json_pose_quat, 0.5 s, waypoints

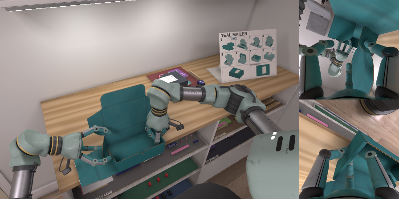R 506 -131 31, 1 0 -100, -1 100 0, 1, tips 0 -10 143, 5 6 142, -6 6 142. L 524 80 83, -12 -90 -43, 62 27 -74, 85, tips 0 51 147, 43 -25 146, -43 -25 146. Base. Camera 67 169 650, 68 -40 -62, -49 -87 3
{"right": {"position": [0.506, -0.131, 0.031], "rotation": [0.004, -0.005, 1.000, 0.001], "gripper": 0.001, "thumb": [0.000, -0.010, 0.143], "index": [0.005, 0.006, 0.142], "middle": [-0.006, 0.006, 0.142]}, "left": {"position": [0.524, 0.080, 0.083], "rotation": [0.128, 0.311, 0.785, -0.520], "gripper": 0.085, "thumb": [0.000, 0.051, 0.147], "index": [0.043, -0.025, 0.146], "middle": [-0.043, -0.025, 0.146]}, "base": [0.000, 0.000, 0.000]}

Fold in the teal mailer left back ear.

{"right": {"position": [0.505, -0.132, 0.023], "rotation": [0.001, -0.004, 1.000, -0.001], "gripper": 0.018, "thumb": [0.000, 0.010, 0.130], "index": [-0.018, -0.011, 0.123], "middle": [0.017, -0.010, 0.123]}, "left": {"position": [0.528, 0.026, 0.085], "rotation": [0.187, 0.172, 0.828, -0.500], "thumb": [0.000, 0.050, 0.147], "middle": [-0.044, -0.026, 0.146]}}
